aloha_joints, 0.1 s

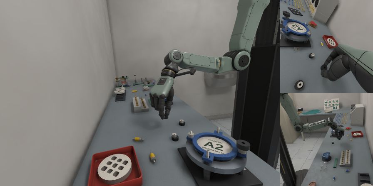R joints 18 7 96 23 -73 -39, 594 -74 73, 0 0 -100, 94 34 0, 9, tips 20 36 149, 21 75 150, 8 53 77, -14 50 69. Torso joints 749. Camera 929 355 317, -44 -86 -25, -88 48 -8
[0.319, 0.116, 1.679, 0.398, -1.280, -0.683, 0.08, 0.020, 0.036, 0.149, 0.021, 0.075, 0.150, 0.008, 0.053, 0.077, -0.014, 0.050, 0.069, 0.749]

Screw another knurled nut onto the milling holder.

[0.253, 0.132, 1.778, 0.355, -1.368, -0.579, 0.00, 0.021, 0.048, 0.146, 0.023, 0.063, 0.147, 0.008, 0.055, 0.075, -0.014, 0.051, 0.067, 0.749]
